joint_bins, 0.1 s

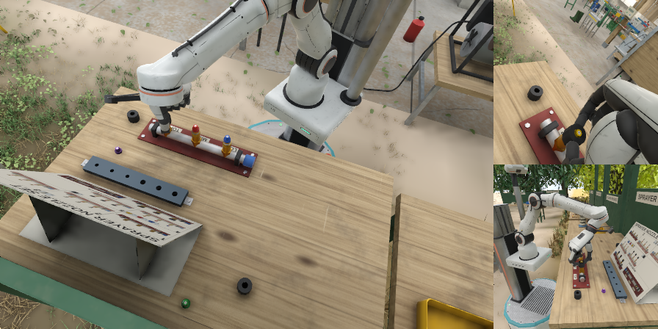R joints 6 31 75 -71 120 88, 608 -179 90, 1 -1 -100, -67 -74 0, 15, tips 25 41 154, 25 89 156, 9 64 89, -14 61 79, -31 59 72. Torso joints 399. Camera 946 340 767, -47 -29 -83, -64 76 9

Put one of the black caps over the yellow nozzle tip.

132 139 111 118 158 130 1 128 126 129 128 130 129 128 128 128 128 128 128 128 128 128 128
